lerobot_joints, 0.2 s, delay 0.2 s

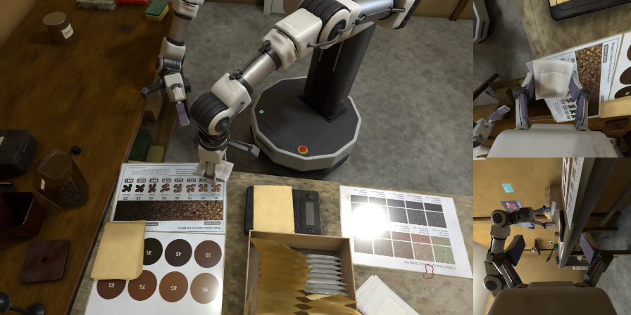R joints 105 -12 72 119 -77 119, 703 61 65, 34 94 1, 0 1 -100, 96. L joints 112 3 42 -1 -70 -59, 739 278 67, 1 -1 -100, 84 54 0, 59. Torso joints 490. Camera 964 653 787, -34 -43 -84, -79 62 0
{"right_j1.pos": 104.5, "right_j2.pos": -12.0, "right_j3.pos": 72.2, "right_j4.pos": 119.4, "right_j5.pos": -76.8, "right_j6.pos": 119.0, "right_grip.pos": 100, "left_j1.pos": 112.3, "left_j2.pos": 2.8, "left_j3.pos": 41.9, "left_j4.pos": -0.7, "left_j5.pos": -69.8, "left_j6.pos": -59.4, "left_grip.pos": 62, "t1.pos": 490.3}

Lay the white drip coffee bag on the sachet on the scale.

{"right_j1.pos": 104.5, "right_j2.pos": -12.1, "right_j3.pos": 72.1, "right_j4.pos": 119.4, "right_j5.pos": -76.8, "right_j6.pos": 119.0, "right_grip.pos": 100, "left_j1.pos": 116.7, "left_j2.pos": 10.0, "left_j3.pos": 50.8, "left_j4.pos": -4.7, "left_j5.pos": -65.2, "left_j6.pos": -56.6, "left_grip.pos": 61, "t1.pos": 490.3}
